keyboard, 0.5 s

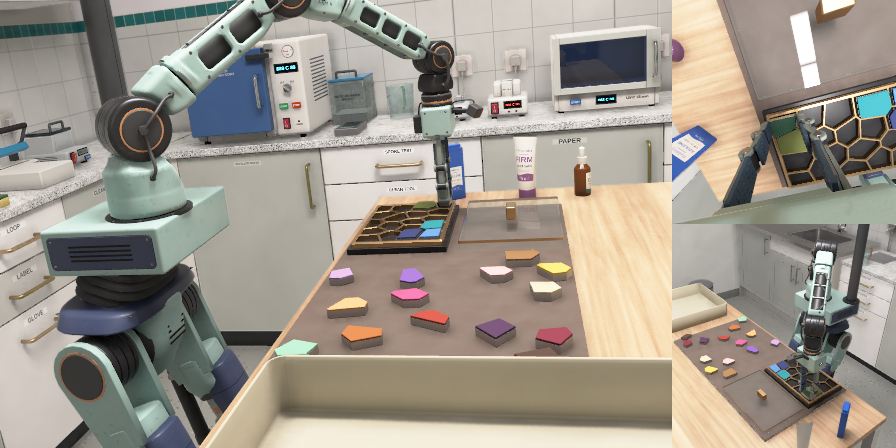R 191 376 1497, 1 100 0, -24 1 -97, 44. Base. Camera 447, -3 27 96, 99 12 0

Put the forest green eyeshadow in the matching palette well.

> f11 s1 z15
